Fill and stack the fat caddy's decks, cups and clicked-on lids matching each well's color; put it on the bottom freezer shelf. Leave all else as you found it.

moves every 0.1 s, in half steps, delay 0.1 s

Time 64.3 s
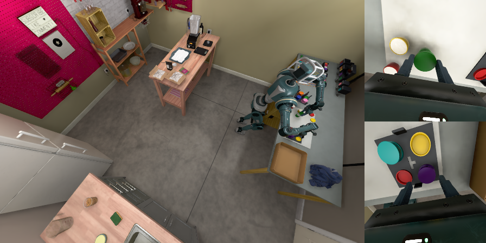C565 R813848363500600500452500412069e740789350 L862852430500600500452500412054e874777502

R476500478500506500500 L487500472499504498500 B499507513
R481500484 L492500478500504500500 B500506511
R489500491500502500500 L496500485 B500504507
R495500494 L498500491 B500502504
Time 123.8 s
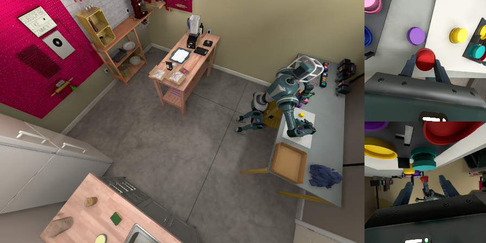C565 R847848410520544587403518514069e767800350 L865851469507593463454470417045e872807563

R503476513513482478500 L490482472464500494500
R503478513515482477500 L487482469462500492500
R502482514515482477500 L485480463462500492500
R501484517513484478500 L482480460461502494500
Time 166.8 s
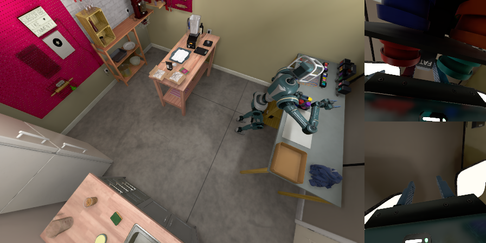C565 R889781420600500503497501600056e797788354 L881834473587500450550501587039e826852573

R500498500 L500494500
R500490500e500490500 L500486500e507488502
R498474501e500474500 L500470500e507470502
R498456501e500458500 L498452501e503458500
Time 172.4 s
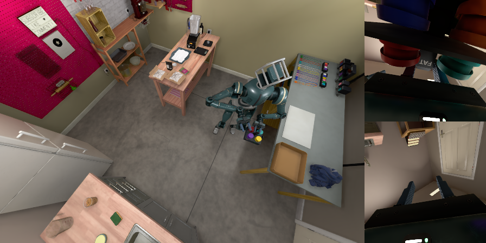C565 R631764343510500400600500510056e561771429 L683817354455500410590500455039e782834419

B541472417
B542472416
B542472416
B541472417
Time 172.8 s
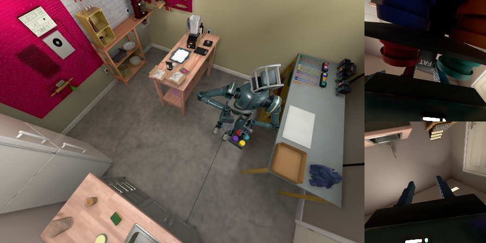C565 R587764347485500401599500485056e541771447 L640817345435500424576500435039e753834384

B540473419
B539474421
B537476426
B535477431
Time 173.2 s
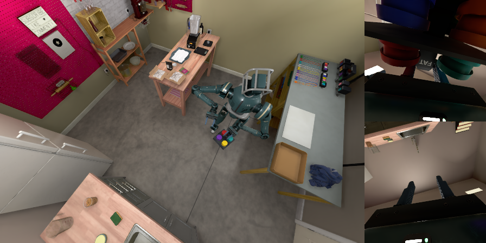C565 R547764360462500407593500462056e526771469 L598817346419500442558500419039e716834357

B533479436
B529481443
B525484450
B521487458
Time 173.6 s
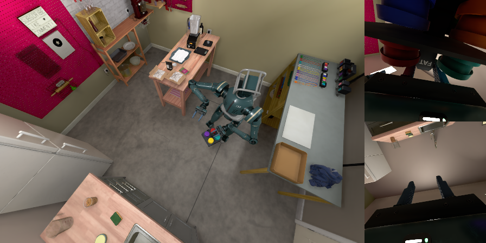C565 R518764377446500416584500446056e518771489 L566817354410500457543500410039e683834343

B518490466
B513492475
B508495484
B503498493
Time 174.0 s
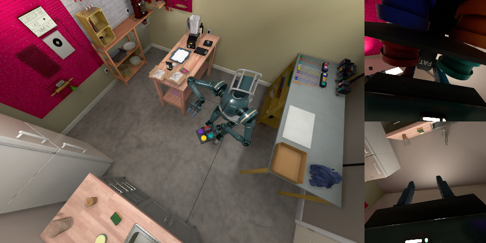C565 R506764388438500421579500438056e515771500 L551817360406500466534500406039e664834338

hold
hold
hold
hold
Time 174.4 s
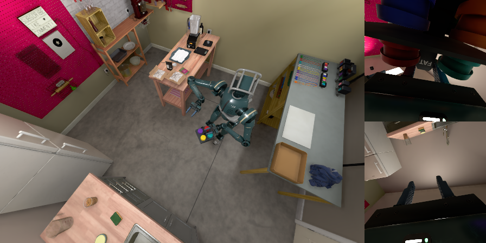C565 R505764388438500422578500438056e515771502 L551817360406500466534500406039e662834337

hold
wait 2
B504499499
B509498498
B515496497
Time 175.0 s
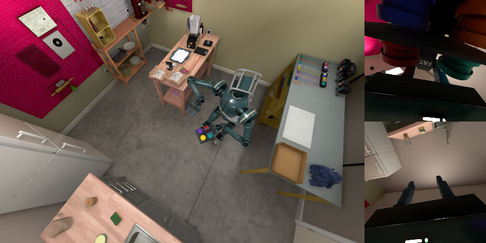C565 R505763388438500422578500438056e515771502 L550817360406500467533500406039e662834337

B520495496
B524494496
B529493495
B534492493
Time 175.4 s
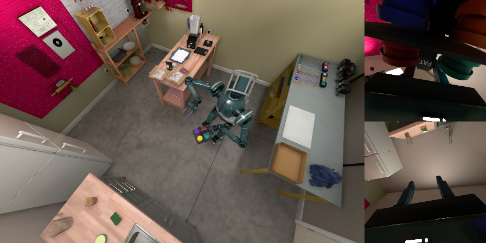C565 R495764387437500423577500437056e508771500 L540817358405500468532500405039e653834334

B538490492
B542489492
B547488491
B551487490
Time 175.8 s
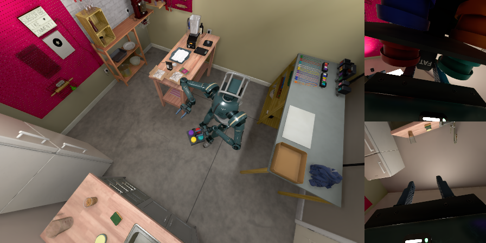C565 R478764384435500424576500435056e494771497 L522817355405500470530500405039e635834328

B554486489
B557485489
L501496502 B560485488
B563484488
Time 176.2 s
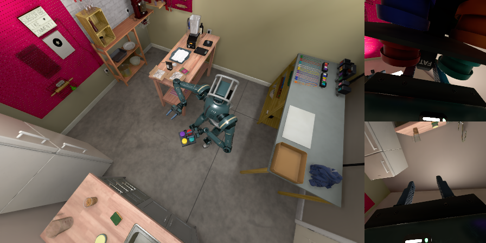C565 R453764382433500426574500433056e474771494 L497817351404500473527500404039e610834321

B566483487
B569482487
B570482486
B571482486
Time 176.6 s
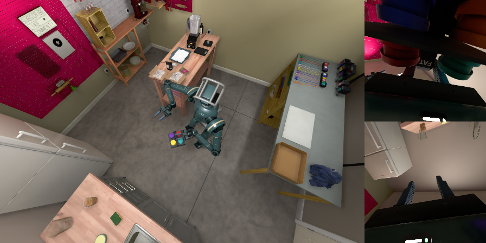C565 R423764379430500429571500430056e449771491 L465817346403500477523500403039e578834312

B573481486
B574481486
B574481485
B574481485
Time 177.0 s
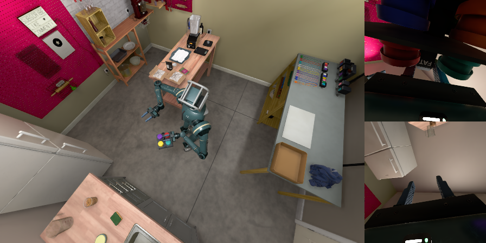C565 R391764378427500432568500427056e421771488 L431817343402500481519500402039e543834305

B574480485
B573481486
B572481486
B571482486
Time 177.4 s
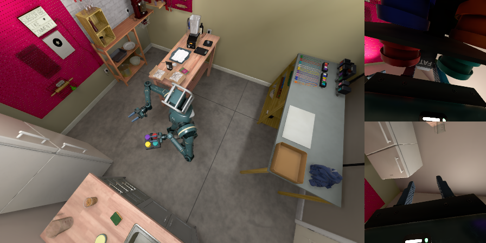C565 R358764378424500435565500424056e393771487 L397817342401500485515500401039e507834298

B569482486
B567483487
B565483487
B563484488
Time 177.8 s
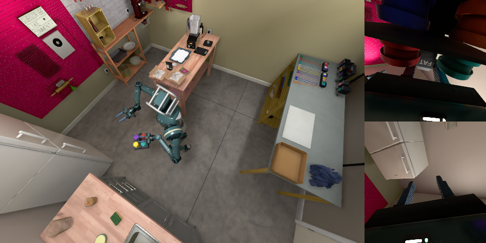C565 R327764379421500438562500421056e366771487 L365817342401500489511500401039e472834294

B560484488
B557485489
B553486490
B549488491
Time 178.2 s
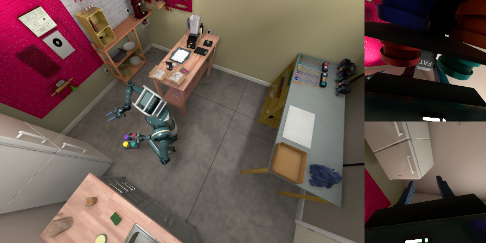C565 R301764381419500441559500419056e343771488 L337817343400500493507500400039e442834291

B545489491
B542490491
B537490492
B532492494
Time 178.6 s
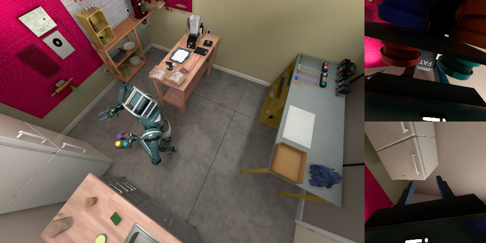C565 R281764384418500443557500418056e325771489 L316817344400500495505500400039e419834289

B528493495
B523494496
B518495496
B513497497
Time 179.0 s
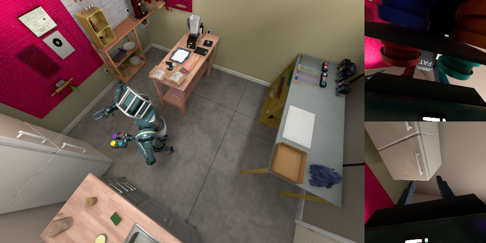C565 R269764385417500444556500417056e314771490 L304817345400500497503500400039e405834289

B508498498
hold
hold
hold
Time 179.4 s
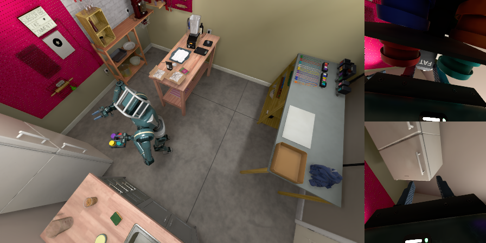C565 R266764386417500445555500417056e310771490 L301817345400500497503500400039e400834289

hold
hold
hold
B505498499
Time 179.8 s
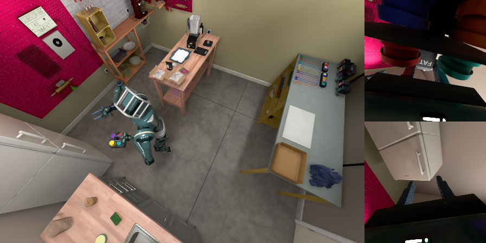C565 R266764386417500445555500417056e311771490 L301817345400500497503500400039e400834289

B512496498
B521493496
B529490494
B536487493
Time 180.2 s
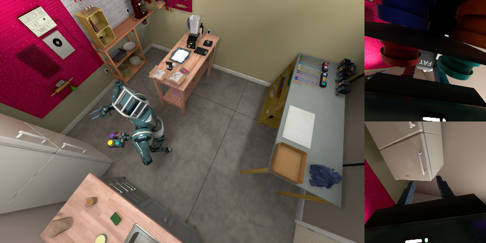C565 R260764387416500445555500416056e306771491 L295817346400500498502500400039e395834289

B543484492
B549482490
B555480489
B559478488
